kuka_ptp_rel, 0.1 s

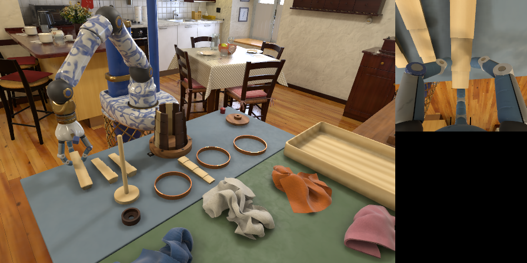R joints 54 36 -8 96 9 46 57, 322 -428 52, 5 -1 -100, -55 -84 -1, 55, tips 0 -25 146, 20 13 147, -50 29 147. Torso joints 482. Base. Camera 1162 -596 598, -65 58 -49, 65 76 4

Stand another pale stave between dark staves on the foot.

PTP_REL {A1 2.69, A2 -1.94, A3 1.57, A4 1.65, A5 2.59, A6 -0.89, A7 -3.28}
GRIP(40.3)
